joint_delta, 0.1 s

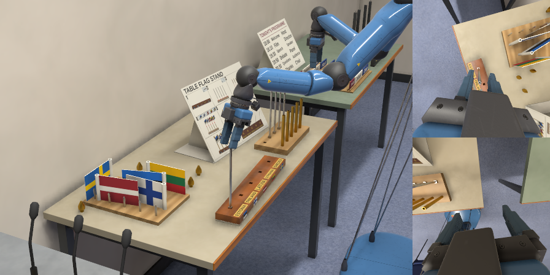R joints 20 21 95 0 -115 -20, 519 -373 1033, 0 0 -100, 0 -100 0, 94. L joints 41 39 63 -6 -84 18, 553 656 1042, 17 29 -94, 86 -51 0, 34. Torso joints 817. Base. Camera -108 2367 1865, 36 -84 -40, -92 -39 -1

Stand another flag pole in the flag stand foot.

L501510536500452494500 B500500500
